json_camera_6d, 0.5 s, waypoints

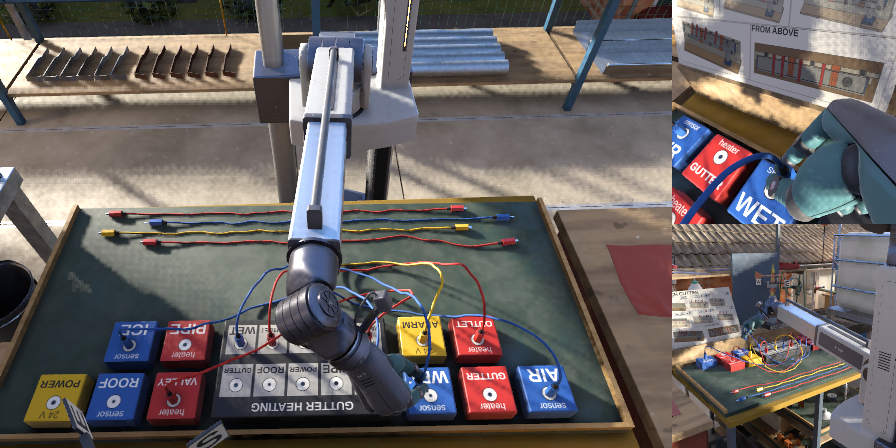R 129 241 735, 61 16 77, 29 87 -40, 0, tips 17 44 121, 16 61 122, 7 33 70, -8 28 63, -17 31 56. Base. Camera 849, 0 -64 -77
{"arm": {"position": [0.129, 0.241, 0.735], "rotation": [0.735, -0.471, -0.487, 0.289, 0.868, -0.404], "gripper": 0.000, "thumb": [0.017, 0.044, 0.121], "index": [0.016, 0.061, 0.122], "middle": [0.007, 0.033, 0.070], "ring": [-0.008, 0.028, 0.063], "little": [-0.017, 0.031, 0.056]}, "base": [0.000, 0.000, 0.000]}

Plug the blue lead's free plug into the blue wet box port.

{"arm": {"position": [0.129, 0.252, 0.748], "rotation": [0.739, -0.467, -0.486, 0.284, 0.870, -0.404], "gripper": 0.000, "thumb": [0.018, 0.059, 0.114], "index": [0.017, 0.051, 0.120], "middle": [0.007, 0.032, 0.069], "ring": [-0.008, 0.029, 0.063], "little": [-0.017, 0.031, 0.057]}, "base": [0.000, 0.000, 0.000]}
